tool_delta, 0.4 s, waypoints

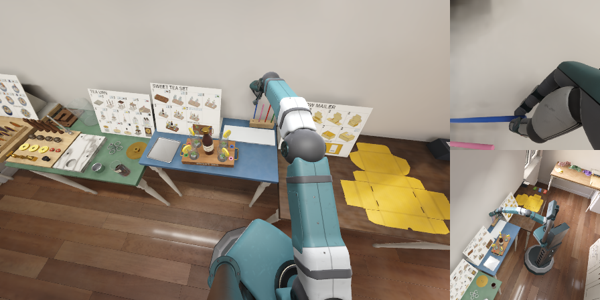R 187 551 710, 36 89 28, -52 -6 85, 0, tips 15 37 124, 17 54 126, 6 45 63. Base. Head 44 57. Camera 792, 0 84 54, 100 0 0

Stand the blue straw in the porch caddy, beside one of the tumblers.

R516485459499500497501t502511496i502488496m500500500 B500500500
